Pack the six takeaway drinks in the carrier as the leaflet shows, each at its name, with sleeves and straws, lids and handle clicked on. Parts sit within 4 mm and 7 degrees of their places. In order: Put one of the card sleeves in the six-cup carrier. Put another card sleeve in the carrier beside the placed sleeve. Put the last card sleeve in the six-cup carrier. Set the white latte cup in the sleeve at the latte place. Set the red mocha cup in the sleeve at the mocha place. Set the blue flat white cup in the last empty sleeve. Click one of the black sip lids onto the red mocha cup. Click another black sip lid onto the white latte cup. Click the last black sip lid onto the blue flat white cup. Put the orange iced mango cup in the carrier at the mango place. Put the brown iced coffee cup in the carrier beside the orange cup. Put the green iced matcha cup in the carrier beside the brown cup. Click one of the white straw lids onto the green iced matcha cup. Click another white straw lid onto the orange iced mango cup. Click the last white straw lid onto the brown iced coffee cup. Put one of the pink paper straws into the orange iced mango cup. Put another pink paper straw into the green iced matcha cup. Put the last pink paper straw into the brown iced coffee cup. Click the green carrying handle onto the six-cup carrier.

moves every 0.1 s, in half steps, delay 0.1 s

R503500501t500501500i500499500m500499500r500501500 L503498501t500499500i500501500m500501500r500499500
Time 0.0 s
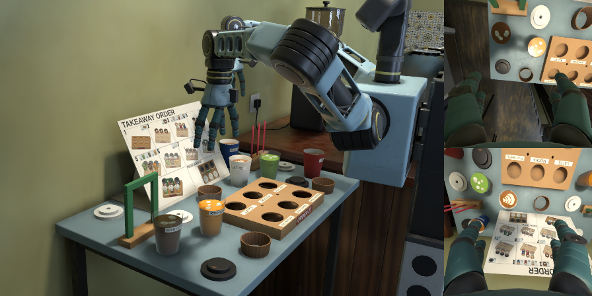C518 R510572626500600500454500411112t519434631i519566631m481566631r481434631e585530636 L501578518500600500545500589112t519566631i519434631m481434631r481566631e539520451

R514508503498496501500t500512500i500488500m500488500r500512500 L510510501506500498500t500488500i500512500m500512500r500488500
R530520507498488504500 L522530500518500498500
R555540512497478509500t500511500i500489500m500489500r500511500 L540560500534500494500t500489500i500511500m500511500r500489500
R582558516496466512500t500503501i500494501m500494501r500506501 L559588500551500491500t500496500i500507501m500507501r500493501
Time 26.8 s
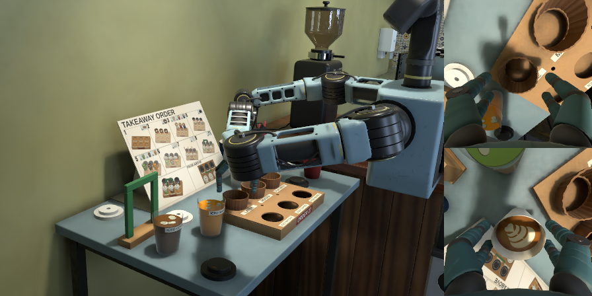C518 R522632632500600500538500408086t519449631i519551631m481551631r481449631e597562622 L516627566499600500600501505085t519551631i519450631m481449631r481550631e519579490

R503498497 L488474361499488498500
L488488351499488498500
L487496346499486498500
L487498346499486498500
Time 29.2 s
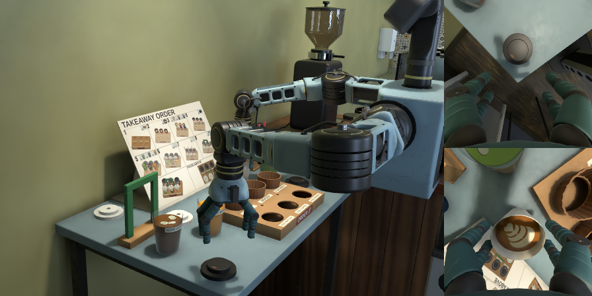C518 R522632632500600500538500408086t519449631i519551631m481551631r481449631e597562622 L509621481500600500596500529085t519551631i519450631m481449631r481550631e550556417

R506498501
hold
hold
hold
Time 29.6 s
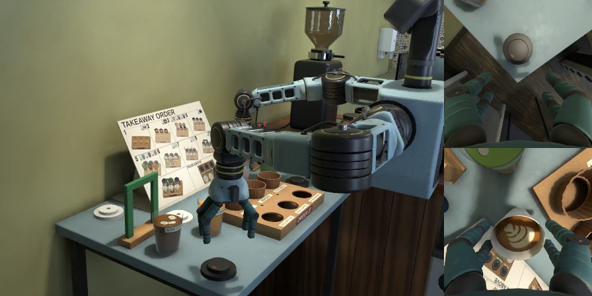C518 R522631632500600500538500408086t519449631i519551631m481551631r481449631e597562622 L509621481500600500595500530085t519551631i519450631m481449631r481550631e550556417

Rt500511500i500488500m500488500r500512500
hold
Rt500511500i500489500m500489500r500511500
Rt500510500i500489500m500489500r500511500
Rt500502500i500497500m500497500r500504500
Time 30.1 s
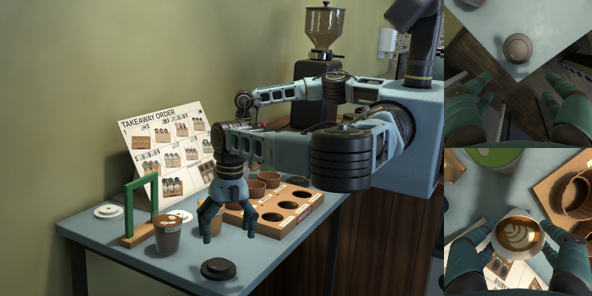C518 R522631632500600500538500408066t519459631i519541631m481541631r481458631e597562622 L509621481500600500595500530085t519551631i519450631m481449631r481550631e550556417

Rt500504499i500492499m500492499r500509499
Rt500507499i500487499m500487499r500513499
hold
R503488500
R503472500r500513499
R502446496500498500500
R502420490500496500500
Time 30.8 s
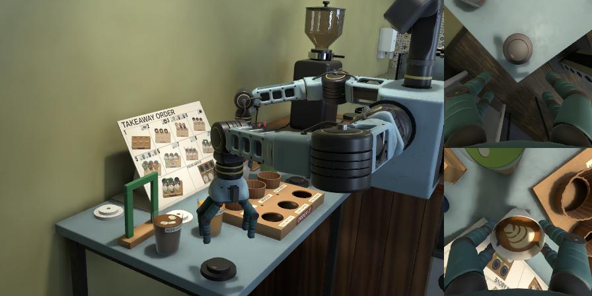C518 R522631632500600500538500408062t519461631i519539631m481539631r481460631e597561622 L509621481500600500595500530085t519551631i519450631m481449631r481550631e550556417

R502402478500488500500
R501398460500478500500
R498412437500464500500
R496436416500448500500
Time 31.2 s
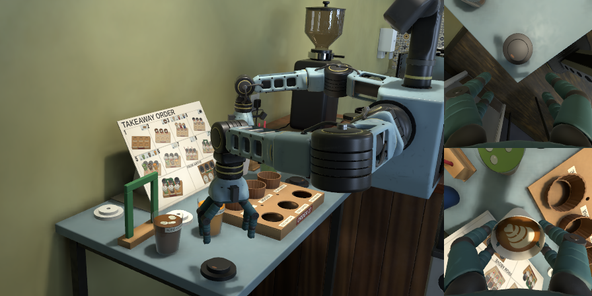C518 R521617629500600500543500410062t519461631i519539631m481539631r481460631e598555623 L509621481500600500595500530085t519551631i519450631m481449631r481550631e550556417

R494460397499438498500
R493480383499428498500
R492490375499424498500
R493496370500422500500
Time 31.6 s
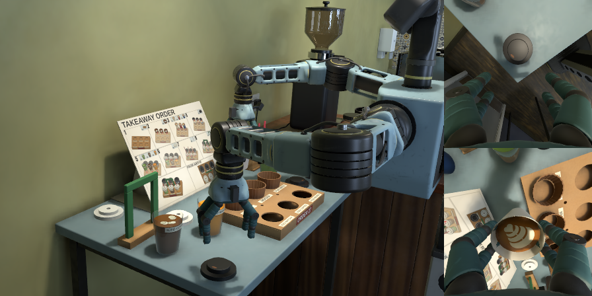C518 R520609614500600500569500427062t519461631i519539631m481539631r481460631e597550621 L509621481500600500595500530085t519551631i519450631m481449631r481550631e550556417

R493496370500422500500
R493498370500422500500
R492498373498422501500
R494498374498424501500
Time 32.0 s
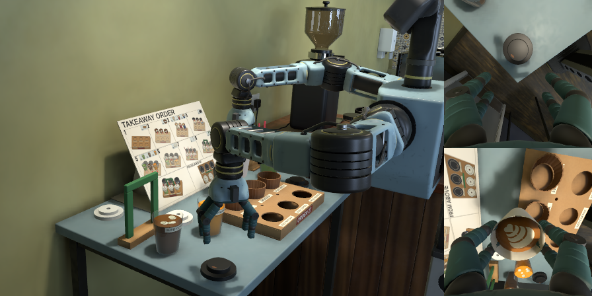C518 R519609593500600501593500463062t519461631i519539631m481539631r481460631e592550614 L509621481500600500595500530085t519551631i519450631m481449631r481550631e550556417

R495498386498430501500
R495498401500440500500
R498504427500456500500
R499508454500472500500
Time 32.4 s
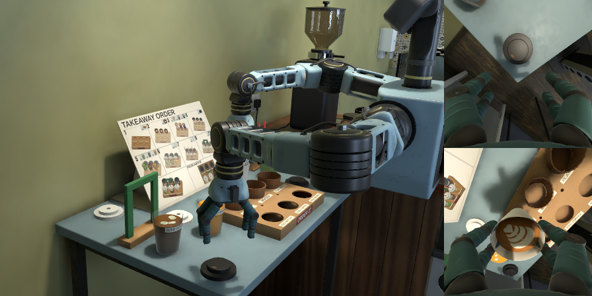C518 R517609574500600500600500503062t519461631i519539631m481539631r481460631e587550606 L509621481500600500595500530085t519551631i519450631m481449631r481550631e550556417

R501510476498486501500
hold
hold
hold
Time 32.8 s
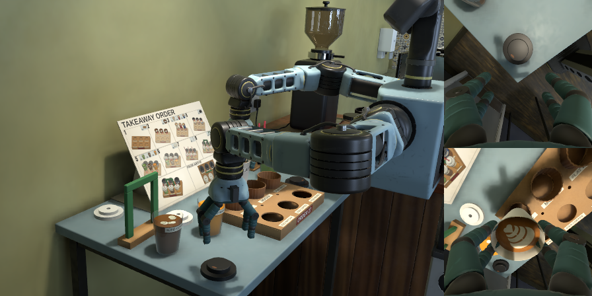C518 R517611568500600500599500515062t519461631i519539631m481539631r481460631e586552602 L509621481500600500595500530085t519551631i519450631m481449631r481550631e550556417

hold
R504506502499504498500
R505518503496506498500
R505538503
R505556503497504500500
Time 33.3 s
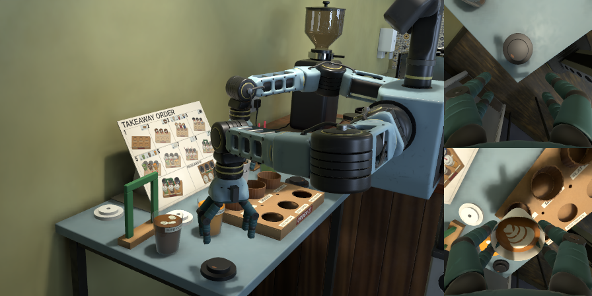C518 R517612568501600499599499514062t519461631i519539631m481539631r481460631e585552603 L509621481500600500595500530085t519551631i519450631m481449631r481550631e550556417

R504568502500502500500
R504570499
R504560499
R504548499
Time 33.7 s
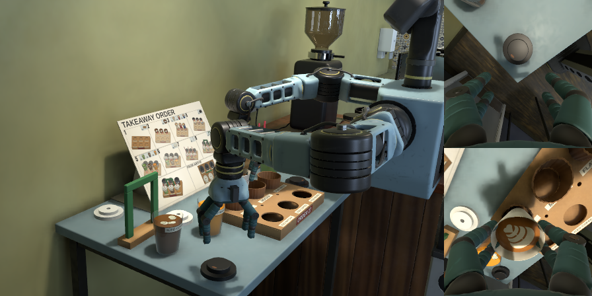C518 R517622569501600499599499512062t519461631i519539631m481539631r481460631e585557603 L509621481500600500595500530085t519551631i519450631m481449631r481550631e550556417

R504536502
R504528502
hold
hold
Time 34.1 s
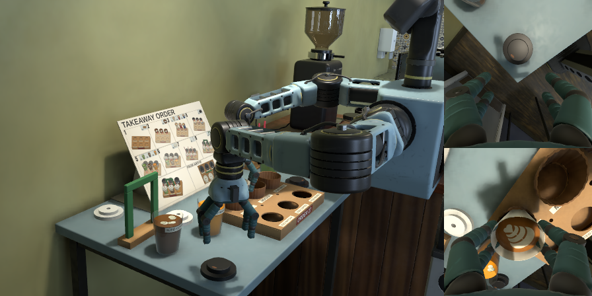C518 R517630569501600499599499512062t519461631i519539631m481539631r481460631e585561602 L509621481500600500595500530085t519551631i519450631m481449631r481550631e550556417

R503500500
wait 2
Rt500505500i500491499m500491499r500510499
R503498500t500502500i500497500m500497500r500503500
Rt500499500i500501500m500501500r500499500
R503494500t500497500i500503500m500503500r500497500
R503480500t500495500i500505500m500505500r500495500
